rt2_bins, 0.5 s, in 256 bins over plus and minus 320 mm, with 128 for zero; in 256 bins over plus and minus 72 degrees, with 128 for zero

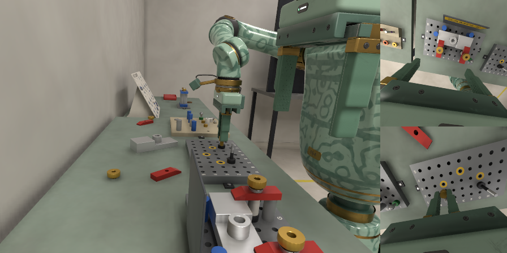R 421 -10 85, 0 0 -100, 0 -100 0, 17. L 420 343 224, -1 -1 -100, 0 -100 1, 110. Base. Camera 582 597 269, -11 -96 -25, -99 10 6

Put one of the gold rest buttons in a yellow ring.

0 127 128 112 127 128 128 255 128 128 128 128 128 128 0 128 128 128
